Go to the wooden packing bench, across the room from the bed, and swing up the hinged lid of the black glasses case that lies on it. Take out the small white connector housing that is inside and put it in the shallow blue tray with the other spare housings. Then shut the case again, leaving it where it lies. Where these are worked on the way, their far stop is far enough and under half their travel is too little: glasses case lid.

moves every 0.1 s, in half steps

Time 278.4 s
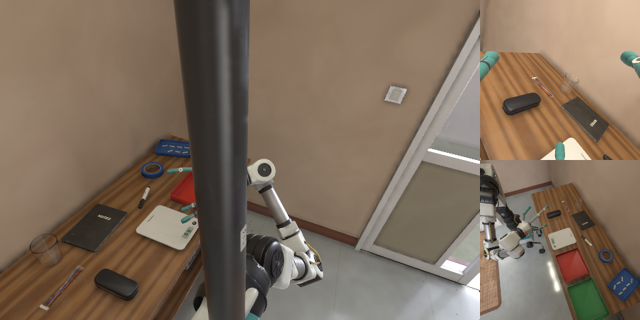C536 R467662411408523467468510594175t500404700i583548700m417548700e575706384

R502498496
B498497500
B494490500
B488479500
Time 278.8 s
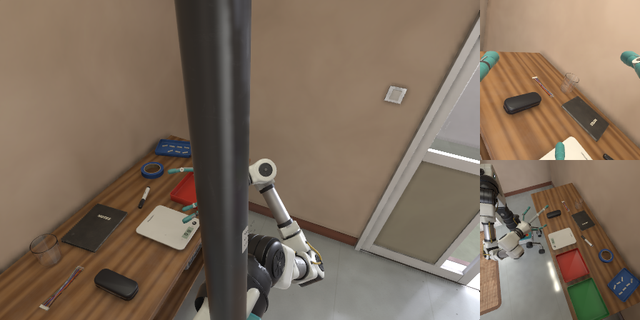C536 R469662411409523467468510594175t500404700i583548700m417548700e576706385

R505498503 B482468499
B476458499
B471451499
B467446500
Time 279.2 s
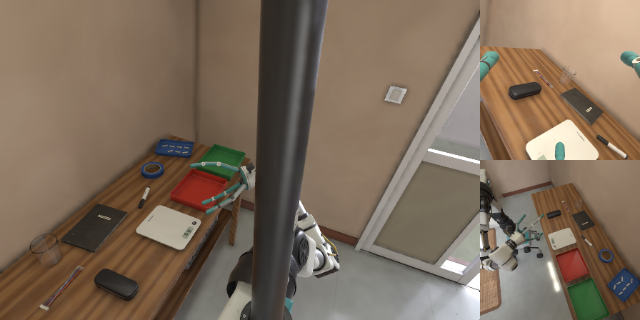C536 R487662422408523467469510594175t500404700i583548700m417548700e592706394

B465442499
B465440499
B465441499
B466443499
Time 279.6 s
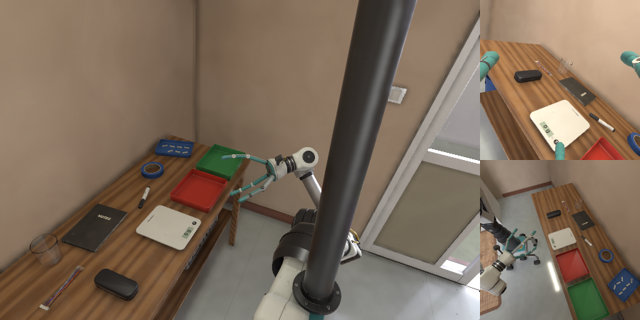C536 R512662437408523467469511594175t500404700i583548700m417548700e616706408

B468448499
B472454499
B477462499
B483470500
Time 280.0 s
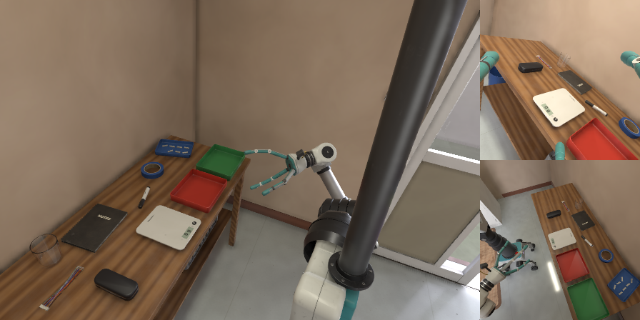C536 R529662446408523467469510594175t500404700i583548700m417548700e636706419

B489481500
hold
hold
hold
